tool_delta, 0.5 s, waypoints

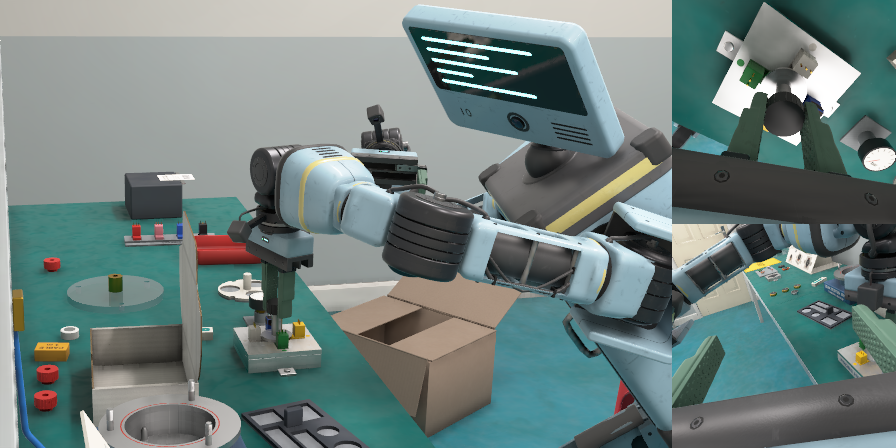R 92 429 1737, -3 7 -100, -100 -3 2, 110. L -67 578 1569, -1 100 0, -59 -1 80, 29. Base. Camera 659, 1 27 96, 100 -3 0

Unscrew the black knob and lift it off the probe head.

R500500500 L500500500501499379471 B500500500
